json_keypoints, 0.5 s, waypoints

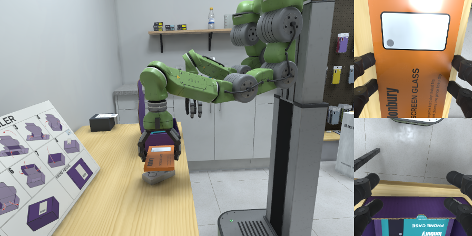R 367 -40 123, -1 7 -100, -14 99 7, 79, tips 18 -47 147, 18 48 147, -18 48 147, -18 -48 146. L 513 355 87, 0 0 -100, -100 0 0, 87, tips 18 52 147, 18 -51 147, -18 -51 147, -18 51 147. Base. Camera 467 1079 404, -2 -97 -26, -100 3 -4
{"right": {"points": [367.9, -48.5, 242.6, 373.9, -88.8, 119.3, 360.0, 9.1, 126.5], "thumb": [18.0, -47.3, 146.7], "index": [18.4, 47.8, 146.6], "middle": [-18.4, 47.8, 146.5], "ring": [-18.4, -47.8, 146.5]}, "left": {"points": [513.6, 355.0, 207.1, 460.1, 355.1, 87.2, 566.7, 355.0, 87.1], "thumb": [18.4, 51.9, 147.0], "index": [18.4, -50.7, 147.4], "middle": [-18.4, -51.0, 147.5], "ring": [-18.4, 51.3, 147.1]}, "base": [0.0, 0.0, 0.000]}

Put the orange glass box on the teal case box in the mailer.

{"right": {"points": [368.1, -49.5, 242.7, 374.1, -89.9, 119.3, 360.1, 8.5, 126.7], "thumb": [18.0, -47.5, 146.7], "index": [18.4, 47.6, 146.5], "middle": [-18.4, 47.5, 146.4], "ring": [-18.4, -47.5, 146.3]}, "left": {"points": [513.6, 354.1, 207.5, 467.7, 354.2, 87.6, 559.3, 354.1, 87.5], "thumb": [18.4, 46.5, 147.2], "index": [18.4, -39.2, 147.5], "middle": [-18.4, -41.0, 147.7], "ring": [-18.4, 38.8, 147.2]}, "base": [0.1, -92.2, 0.000]}
